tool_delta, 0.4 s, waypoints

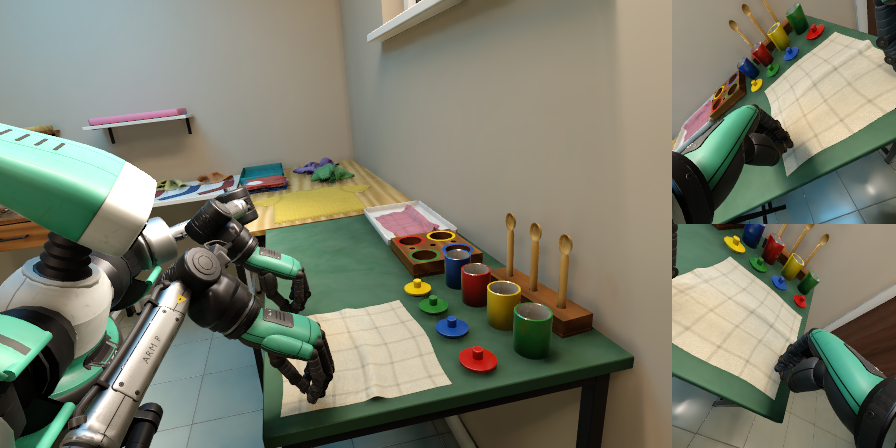R -87 377 454, 3 100 1, 99 -4 16, 0, tips 12 47 121, 21 48 123, 4 55 125, -13 55 121, -28 55 109. L -128 378 646, 3 100 0, -99 3 -16, 0, tips 13 -53 119, 21 -48 123, 3 -54 125, -13 -54 121, -28 -55 109. Base. Camera 1189, -4 31 95, 99 11 0

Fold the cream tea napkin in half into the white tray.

R501556497500500500516t504482503i500516502m500510500r500511500l500512500 L500444496500500500516t500525504i503483504m501490500r500490500l500489500
